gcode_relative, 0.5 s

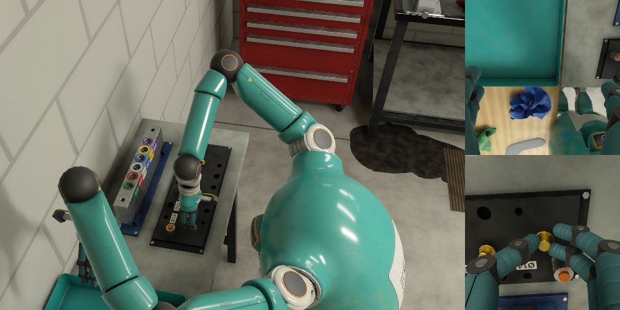R 377 -52 53, 0 3 -100, -6 100 3, 10, tips 0 -11 145, 12 19 146, -12 13 145. L 469 257 335, 0 0 -100, 0 -100 0, 126, tips 0 75 145, 12 -74 147, -12 -74 147. Base. Camera 42 757 1305, 17 -65 -74, -97 -24 -1

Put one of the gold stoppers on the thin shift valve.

T1 G91 G1 X70.4 Y-75.1 Z56.3 A0.0 B0.0 C0.0 S0.0
